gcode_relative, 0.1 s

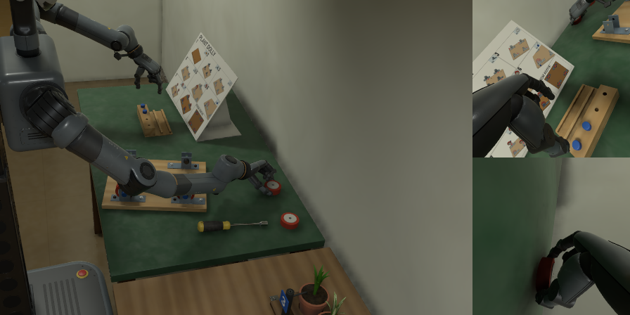R 791 -177 820, 67 -41 -61, 60 79 12, 35, tips 17 11 124, 27 80 125, 6 44 74, -13 40 66. L 487 375 944, 1 1 -100, -86 51 0, 49, tips 17 -1 123, 28 -91 125, 6 -44 75, -13 -40 66. Base. Camera 20 -1522 2022, 34 74 -58, 93 -36 9

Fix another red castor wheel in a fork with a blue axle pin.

T1 G91 G1 X0.0 Y0.0 Z0.0 A0.0 B0.0 C0.0 S17.4
T1 M100 (thumb) 0.5 6.0 -3.0
T1 M100 (index) -0.6 -5.7 -3.0
T1 M100 (ring) -0.1 -0.1 -1.6
T2 G91 G1 X0.0 Y0.0 Z0.0 A0.0 B0.0 C0.0 S49.9
